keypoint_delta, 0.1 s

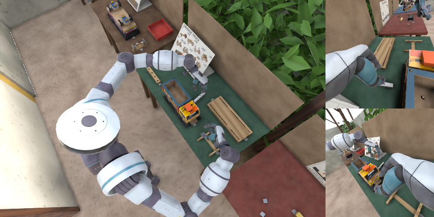R 163 1334 434, -68 64 35, 45 0 89, 20, tips 21 29 153, 23 86 155, 9 54 93. L 157 1419 788, -11 95 -29, -93 1 36, 18, tips 22 -31 153, 23 -85 155, 9 -54 92. Base. Camera 1574, -8 91 41, 100 9 0

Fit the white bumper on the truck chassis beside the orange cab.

R500500500500500500500500500t501500501i500500500m500500500 L508531495503507544503508525t500500500i500500500m500500500 B500500500
